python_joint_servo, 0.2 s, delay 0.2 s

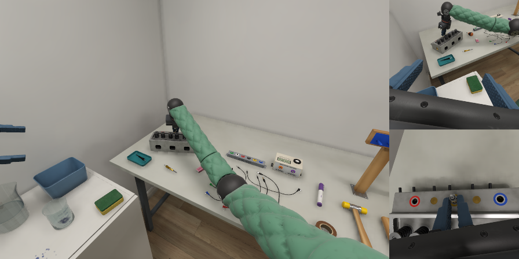R joints 56 2 -22 61 13 -90 26, 1078 -94 88, 40 -1 -92, -12 -99 -4, 12. L joints 15 65 5 116 -67 62 -58, 687 417 329, 45 -81 -39, -88 -33 -33, 110. Torso joints 672. Camera 152 -13 635, 84 -18 -51, -21 -98 1
right.servo_j([0.972, 0.035, -0.392, 1.067, 0.223, -1.577, 0.457])
right.gripper.move(0.012)
left.servo_j([0.255, 1.129, 0.081, 2.028, -1.169, 1.074, -1.008])
left.gripper.move(0.110)
torso.move(0.672)

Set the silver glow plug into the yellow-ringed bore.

right.servo_j([0.967, 0.035, -0.393, 1.070, 0.222, -1.574, 0.458])
right.gripper.move(0.000)
